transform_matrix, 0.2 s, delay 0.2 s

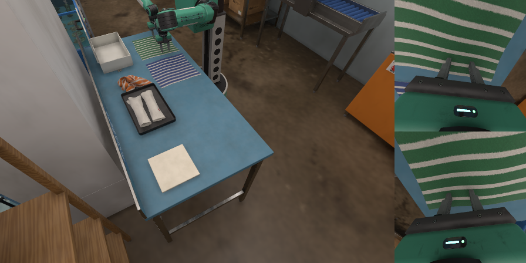R 344 -147 13, 0 0 -100, 100 -4 0, 43. L 361 74 13, 0 0 -100, -100 5 0, 44. Base. Camera 854 1535 967, -28 -53 -80, -88 48 -1
right matrix: 0.037 0.999 -0.004 0.344 0.999 -0.037 -0.001 -0.147 -0.001 -0.004 -1.000 0.013; gripper: 0.043
left matrix: -0.050 -0.999 0.002 0.361 -0.999 0.050 -0.004 0.074 0.004 -0.002 -1.000 0.013; gripper: 0.044
base: 0.000 0.000 0.000

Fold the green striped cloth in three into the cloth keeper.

right matrix: 0.037 0.999 -0.005 0.347 0.999 -0.037 -0.001 -0.147 -0.001 -0.005 -1.000 0.012; gripper: 0.032
left matrix: -0.051 -0.999 -0.001 0.364 -0.999 0.051 -0.003 0.073 0.003 0.001 -1.000 0.012; gripper: 0.033
